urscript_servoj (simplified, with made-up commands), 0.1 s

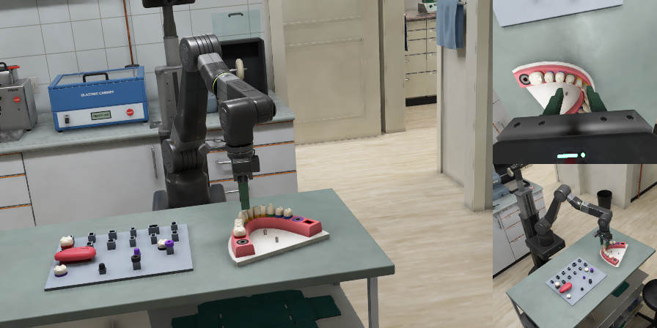R joints -21 41 59 0 80 112, 634 151 980, 0 0 -100, -100 3 0, 45. Torso joints 377. Base. Camera 2191 44 1567, -95 7 -30, 10 99 -8
servoj([-0.3660, 0.7103, 1.0340, 0.0035, 1.3977, 1.9633])
rq_move(150)
set_torso([0.377])
set_base([0.000, 0.000, 0.0000])

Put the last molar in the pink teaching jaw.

servoj([-0.3018, 0.6870, 1.0741, -0.0018, 1.3824, 1.6064])
set_base([0.000, 0.000, 0.0003])
